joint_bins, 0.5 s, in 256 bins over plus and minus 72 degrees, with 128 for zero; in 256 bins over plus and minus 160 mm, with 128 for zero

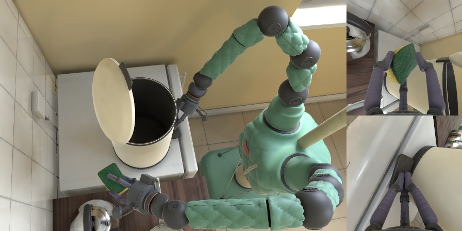R joints 16 5 35 110 81 22 -82, 513 -166 31, 50 51 -70, 8 78 62, 5. L joints -3 35 -2 77 37 30 -168, 771 92 291, 66 -55 -51, 32 -42 85, 55. Torso joints 153. Camera 698 273 1236, -14 -37 -92, -98 17 8

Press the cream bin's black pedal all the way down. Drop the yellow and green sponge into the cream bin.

128 128 128 128 128 128 128 19 115 98 128 155 85 118 175 134 128
